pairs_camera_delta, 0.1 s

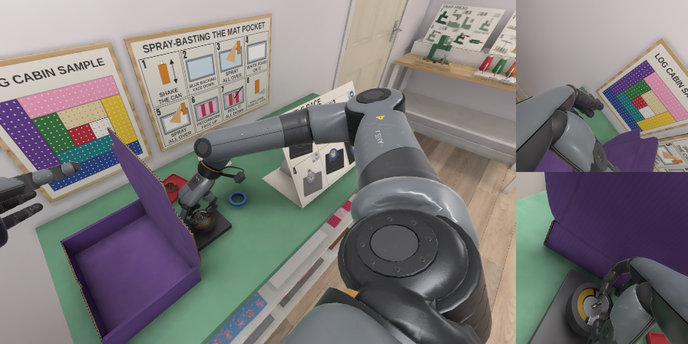R -166 127 686, 0 74 67, -81 39 -43, 21, tips 17 21 108, 26 71 109, 6 45 63, -14 42 57. L -328 12 368, 20 -37 91, 90 -29 -31, 96, tips 17 13 122, 29 -106 123, 6 -107 125, -18 -107 121. Base. Camera 603, 0 -75 -66

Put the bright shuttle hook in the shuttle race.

R: position x=+0 y=+1 z=+0 grip=-15 thumb thumb_x=+2 thumb_y=+9 thumb_z=-3 index index_x=-1 index_y=-9 index_z=-3 middle middle_x=+0 middle_y=+0 middle_z=+0 ring ring_x=+0 ring_y=-1 ring_z=+1 | L: position x=+0 y=+0 z=+0 | base forward=+0 left=+0 turn_left=+0.0
